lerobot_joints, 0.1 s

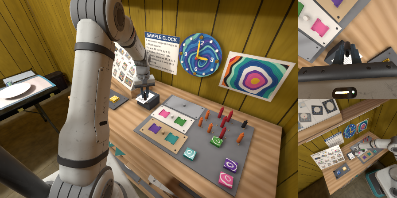R joints -39 32 101 0 47 -24, 481 338 161, 1 0 -100, -89 45 -1, 16. Torso joints 557. Camera 114 -206 660, 46 63 -63, 79 -61 -4
{"j1.pos": -38.9, "j2.pos": 31.5, "j3.pos": 101.3, "j4.pos": -0.3, "j5.pos": 46.9, "j6.pos": -24.2, "grip.pos": 14, "t1.pos": 556.9}

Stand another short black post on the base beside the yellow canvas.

{"j1.pos": -44.7, "j2.pos": 32.6, "j3.pos": 99.4, "j4.pos": 0.1, "j5.pos": 47.7, "j6.pos": -18.7, "grip.pos": 0, "t1.pos": 556.9}
